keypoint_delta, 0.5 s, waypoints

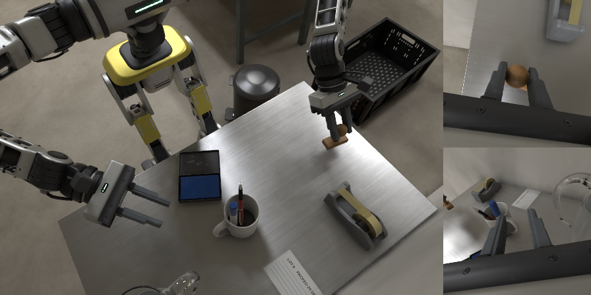R -138 570 183, 91 31 -28, -29 -1 -96, 31. L 271 673 416, 29 81 -51, -87 0 -50, 30. Camera 759, -3 87 49, 100 4 0

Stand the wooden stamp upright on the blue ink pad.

R500500500 L318471444501500506453500470
